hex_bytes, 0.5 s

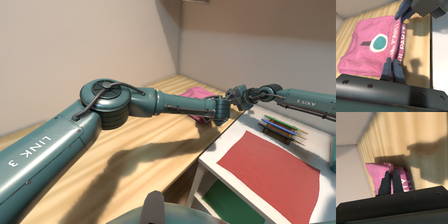R 308 361 543, -35 64 69, 44 76 -48, 7. L 198 358 442, 21 65 73, 57 52 -63, 6. Base. Camera 1203, 0 63 78, 100 0 0

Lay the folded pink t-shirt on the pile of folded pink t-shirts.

80280D8048147F37FEF487FA8207F37FA8097DBF5F800800800
